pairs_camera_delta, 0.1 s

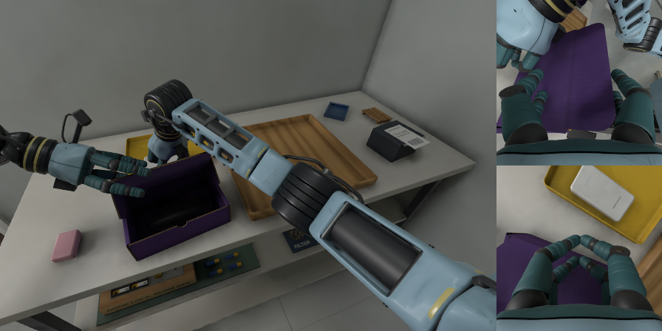R -211 -4 616, -29 52 81, 64 -52 56, 0, tips 19 -5 131, 19 8 130, -19 7 130, -19 -6 130. L -212 21 452, 85 25 46, 44 13 -89, 95, tips 18 53 133, 19 -58 131, -19 -60 131, -19 58 131. Base. Head -16 42. Camera 520, 0 -74 -68

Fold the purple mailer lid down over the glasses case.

R: position x=-3 y=+3 z=-6 rotation rx=-0.1 ry=-1.0 rz=-0.8 grip=+1 thumb thumb_x=+0 thumb_y=+2 thumb_z=-1 index index_x=+0 index_y=-4 index_z=-1 middle middle_x=+0 middle_y=-3 middle_z=-1 ring ring_x=+0 ring_y=+4 ring_z=-1 | L: position x=+3 y=+5 z=-2 rotation rx=-2.6 ry=+1.1 rz=-1.2 grip=+13 thumb thumb_x=+0 thumb_y=+10 thumb_z=-1 index index_x=+0 index_y=-4 index_z=+0 middle middle_x=+0 middle_y=-7 middle_z=+0 ring ring_x=+0 ring_y=+4 ring_z=+0 | base forward=+0 left=+0 turn_left=+0.0 | head pan=+0.1 tilt=+0.0
